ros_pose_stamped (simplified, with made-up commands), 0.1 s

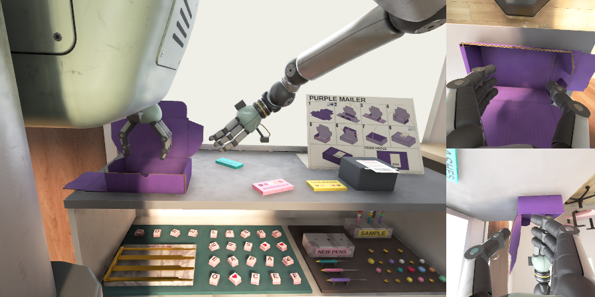R 559 -185 848, 5 78 -63, -100 3 -5, 36, tips 0 -27 145, 23 26 147, 0 26 147, -23 26 147. L 493 21 825, 1 0 -100, 2 100 0, 87, tips 0 56 145, 23 -49 147, 0 -49 146, -23 -49 147. Base. Camera -163 -166 1029, 96 -5 -28, -4 -100 4
right_pose: {position: {x: 0.5592, y: -0.1855, z: 0.8480}, orientation: {x: -0.637, y: 0.639, z: 0.284, w: 0.324}}
right_gripper: {position: 0.0359}
right_thumb: {thumb_x: 0.0000, thumb_y: -0.0275, thumb_z: 0.1453}
right_index: {index_x: 0.0230, index_y: 0.0260, index_z: 0.1467}
right_middle: {middle_x: 0.0000, middle_y: 0.0261, middle_z: 0.1467}
right_ring: {ring_x: -0.0230, ring_y: 0.0264, ring_z: 0.1471}
left_pose: {position: {x: 0.4928, y: 0.0207, z: 0.8251}, orientation: {x: 0.010, y: 1.000, z: -0.002, w: 0.005}}
left_gripper: {position: 0.0871}
left_thumb: {thumb_x: 0.0000, thumb_y: 0.0557, thumb_z: 0.1450}
left_index: {index_x: 0.0230, index_y: -0.0492, index_z: 0.1466}
left_middle: {middle_x: 0.0000, middle_y: -0.0490, middle_z: 0.1465}
left_ring: {ring_x: -0.0230, ring_y: -0.0488, ring_z: 0.1465}
base: {forward: 0.0000, left: 0.0000, turn_left: 0.000}

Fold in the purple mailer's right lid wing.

right_pose: {position: {x: 0.6068, y: -0.1833, z: 0.8456}, orientation: {x: -0.604, y: 0.636, z: 0.356, w: 0.322}}
right_thumb: {thumb_x: 0.0000, thumb_y: -0.0276, thumb_z: 0.1453}
right_index: {index_x: 0.0230, index_y: 0.0260, index_z: 0.1466}
right_middle: {middle_x: 0.0000, middle_y: 0.0257, middle_z: 0.1474}
right_ring: {ring_x: -0.0230, ring_y: 0.0264, ring_z: 0.1470}
left_pose: {position: {x: 0.4929, y: 0.0229, z: 0.8242}, orientation: {x: 0.006, y: 1.000, z: 0.002, w: 0.001}}
left_gripper: {position: 0.0844}
left_thumb: {thumb_x: 0.0000, thumb_y: 0.0517, thumb_z: 0.1450}
left_index: {index_x: 0.0230, index_y: -0.0496, index_z: 0.1466}
left_middle: {middle_x: 0.0000, middle_y: -0.0498, middle_z: 0.1465}
left_ring: {ring_x: -0.0230, ring_y: -0.0496, ring_z: 0.1465}
base: {forward: 0.0000, left: -0.0001, turn_left: 0.000}
